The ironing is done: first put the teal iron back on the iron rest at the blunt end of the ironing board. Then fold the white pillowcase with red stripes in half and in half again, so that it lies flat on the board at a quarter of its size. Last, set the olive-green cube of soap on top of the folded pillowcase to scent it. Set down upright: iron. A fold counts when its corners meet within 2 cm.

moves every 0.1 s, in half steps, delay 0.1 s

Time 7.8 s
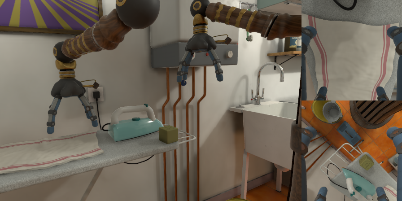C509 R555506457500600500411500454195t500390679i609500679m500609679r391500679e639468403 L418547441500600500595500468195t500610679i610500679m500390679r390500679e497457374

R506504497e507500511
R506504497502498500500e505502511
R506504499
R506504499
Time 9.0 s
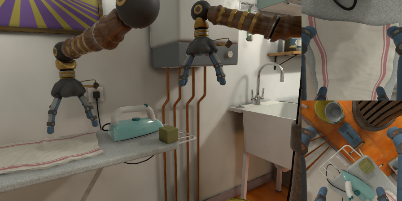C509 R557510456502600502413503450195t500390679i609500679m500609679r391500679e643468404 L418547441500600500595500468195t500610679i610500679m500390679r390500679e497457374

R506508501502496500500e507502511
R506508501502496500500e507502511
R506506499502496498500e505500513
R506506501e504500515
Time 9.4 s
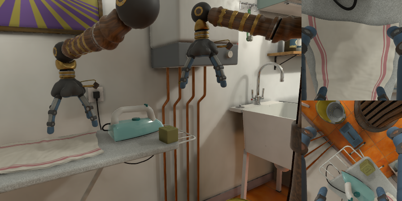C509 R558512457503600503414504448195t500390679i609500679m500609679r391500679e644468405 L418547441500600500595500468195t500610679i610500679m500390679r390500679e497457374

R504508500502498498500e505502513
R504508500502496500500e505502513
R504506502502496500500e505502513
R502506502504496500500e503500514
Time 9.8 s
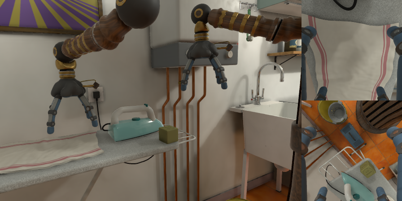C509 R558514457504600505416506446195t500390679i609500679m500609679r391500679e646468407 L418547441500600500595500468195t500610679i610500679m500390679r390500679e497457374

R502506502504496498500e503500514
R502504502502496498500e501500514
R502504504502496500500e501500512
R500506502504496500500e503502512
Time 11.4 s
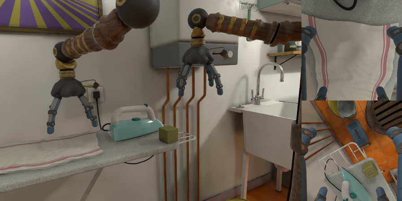C509 R553518460502599514424511436195t500390679i609500679m500609679r391500679e647469414 L418547441500600500595500468195t500610679i610500679m500390679r390500679e497457374

R490500501504496502500
R488500499502496502500
R488498497502496502500
R490498497502496502500
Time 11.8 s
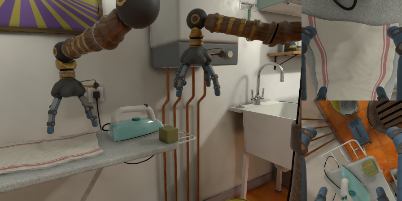C509 R550518460500599516426511434195t500390679i609500679m500609679r391500679e646469415 L418547441500600500595500468195t500610679i610500679m500390679r390500679e497457374

R490500497502496502500
R488500497502494502500
R488500495
R488498495502496502500
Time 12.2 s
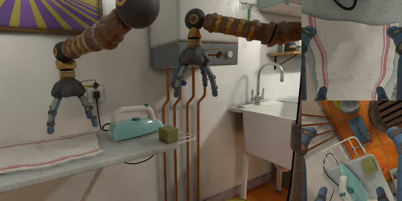C509 R547518460499599517428511431195t500390679i609500679m500609679r391500679e645469415 L418547441500600500595500468195t500610679i610500679m500390679r390500679e497457374

R488498495502496502500
R491500493502496502500
R491500493502496502500
R491498493502496502500
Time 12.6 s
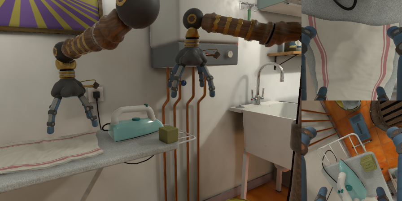C509 R543519459497598518430511429195t500390679i609500679m500609679r391500679e644469416 L418547441500600500595500468195t500610679i610500679m500390679r390500679e497457374

R489498493500496502500
R489500491500496502500
R491500491
R493498491502498502500
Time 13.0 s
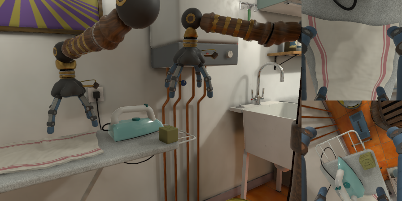C509 R540519457495598519432511427195t500390679i609500679m500609679r391500679e643468416 L418547441500600500595500468195t500610679i610500679m500390679r390500679e497457374

R493498493500496502500
R493500491500496502500
R493500491
R495500491500498502500
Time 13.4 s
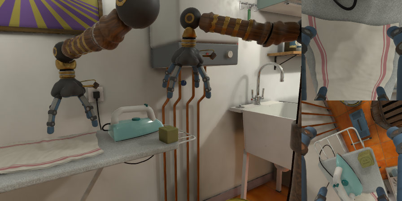C509 R538519456494598519434510426195t500390679i609500679m500609679r391500679e642468417 L418547441500600500595500468195t500610679i610500679m500390679r390500679e497457374

R495500493500498502500
R495500493500498502500
R495498493500498502500
R497498492500496502500
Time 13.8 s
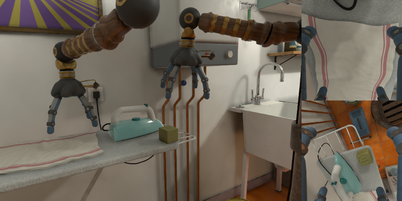C509 R536519454493598519435510425195t500390679i609500679m500609679r391500679e641468417 L418547441500600500595500468195t500610679i610500679m500390679r390500679e497457374

R499500492
R499500494
R499500494e492500495
R499500494500498500500e493500493
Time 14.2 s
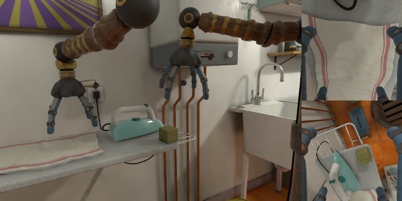C509 R535519453492598518436509424195t500390679i609500679m500609679r391500679e641468417 L418547441500600500595500468195t500610679i610500679m500390679r390500679e497457374

R499500494e495500493
R499500494e495498493
R499500492e495498493
R499500492500498502500e495500493
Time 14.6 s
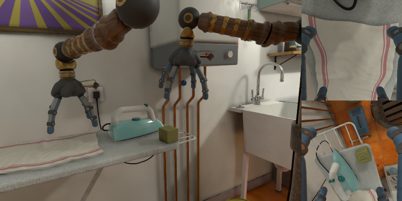C509 R534519453492598518436509423195t500390679i609500679m500609679r391500679e641468417 L418547441500600500595500468195t500610679i610500679m500390679r390500679e497457374

hold
R501500494
hold
hold
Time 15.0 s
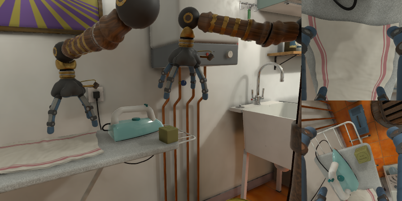C509 R534519452491598518437508423195t500390679i609500679m500609679r391500679e641468416 L418547441500600500595500468195t500610679i610500679m500390679r390500679e497457374

R504498498502500500500
R504498500
R492500503500498500500t500506500i494500500m500494500r506500500
R475502507500494498500t500512500i489500500m500489500r511500500
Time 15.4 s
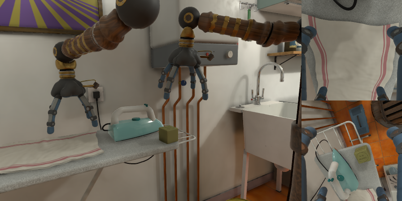C509 R534519452491598519437509423195t500390679i609500679m500609679r391500679e641468416 L418547441500600500595500468195t500610679i610500679m500390679r390500679e497457374

R449502511502490498500t500511500i489500500m500489500r511500500
R426504516502486498500t500509500i489500500m500489500r511500500
R411504523502482498500t500506500i489500500m500489500r511500500
R403504526502480498500t500505500i489500500m500489500r511500500
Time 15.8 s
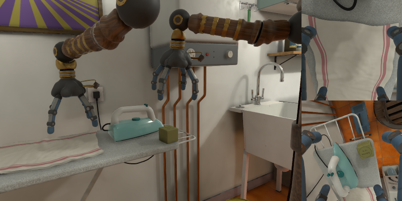C509 R523520455491598518443510418173t500403679i596500679m500596679r404500679e628466411 L418547441500600500595500468195t500610679i610500679m500390679r390500679e497457374

R401504526502480496500t500505500i489500500m500489500r511500500
R403504526504480498500t500507500i489500500m500489500r511500500
R405502524504480500500t500508500i489500500m500489500r511500500 L504496498
R411502523504480500500t500508500i489500500m500489500r511500500
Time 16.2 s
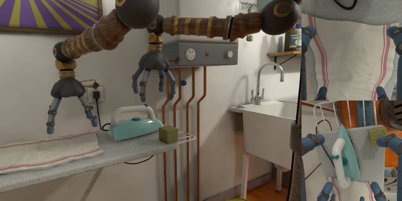C509 R501522460492598518457513411152t500411679i583500679m500583679r417500679e604458409 L418547441500600500595500468195t500610679i610500679m500390679r390500679e497457374

R428502518504484500500t500508500i489500500m500489500r511500500
R450500515502490500500t500509500i489500500m500489500r511500500
R473498507502494500500t500509500i488500500m500488500r512500500
Rt500509500i488500500m500488500r512500500
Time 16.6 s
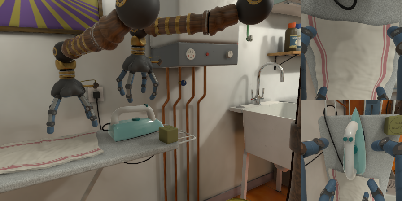C509 R484523465492598518468515407128t500422679i569500679m500569679r431500679e587449412 L418547441500600500595500468195t500610679i610500679m500390679r390500679e497457374

R504498500t500510500i488500500m500488500r512500500
Rt500511500i488500500m500488500r512500500
R502498498500500502500t500512500i494500500m500494500r506500500
Rt500512500i495500500m500495500r505500500
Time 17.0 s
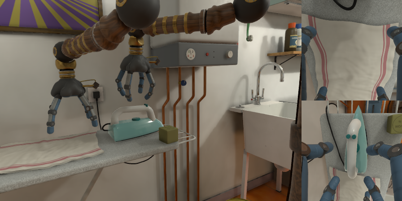C509 R483523465491598519469515406101t500434679i555500679m500555679r445500679e586448413 L418546441500600500595500468195t500610679i610500679m500390679r390500679e497457374

Rt500512500
Rt500504499i491500498m500491498r509500498
Rt500512496i479500493m500479493r521500493
R504506500t500502500i501500500m500501500r499500500
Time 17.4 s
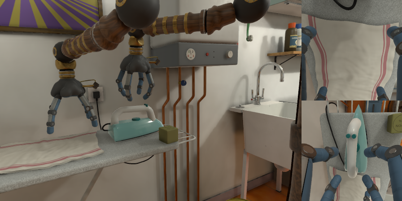C509 R482523465491598519469515406082t500448679i549500679m500549679r451500679e586448413 L418547441500600500595500468195t500610679i610500679m500390679r390500679e497457374

R502522504t500501501i507500502m500507502r493500502
R501536506500502500500
R499546508
R497546508
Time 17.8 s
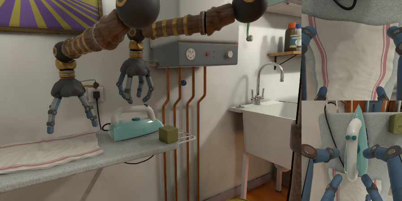C509 R482528466491598519468515406078t500450679i548500679m500548679r452500679e585447414 L418546441500600500595500468195t500610679i610500679m500390679r390500679e497457374

R499540508
R501536506
R501534506
R500532504
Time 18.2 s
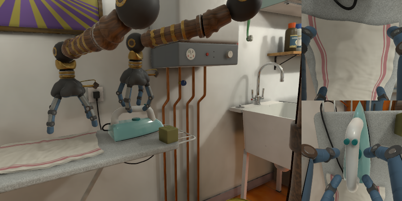C509 R481538468491598519468515407079t500450679i549500679m500549679r451500679e583445418 L418547441500600500595500468195t500610679i610500679m500390679r390500679e497457374

R500528504
R502520504
R502508500
hold
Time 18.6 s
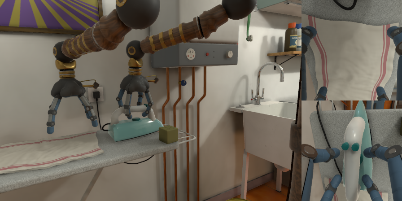C509 R480545469491598518468515406079t500450679i549500679m500549679r451500679e580443421 L418547441500600500595500468195t500610679i610500679m500390679r390500679e497457374

hold
Rt500505500i495500500m500495500r505500500
hold
Rt500505500i495500500m500495500r505500500
